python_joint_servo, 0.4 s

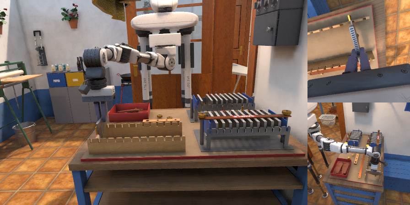R joints 46 104 -103 50 109 -89 2, 871 -248 124, 0 0 -100, 1 -100 0, 8. Torso joints 681. Base. Camera 1578 -3 391, -96 -6 -29, -5 100 -5
arm.servo_j([0.800, 1.816, -1.805, 0.869, 1.907, -1.554, 0.027])
arm.gripper.move(0.008)
torso.move(0.681)
base.move(0.000, 0.000, 0.000)

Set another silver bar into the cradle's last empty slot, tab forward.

arm.servo_j([0.875, 1.938, -1.710, 1.070, 1.956, -1.625, -0.141])
arm.gripper.move(0.000)
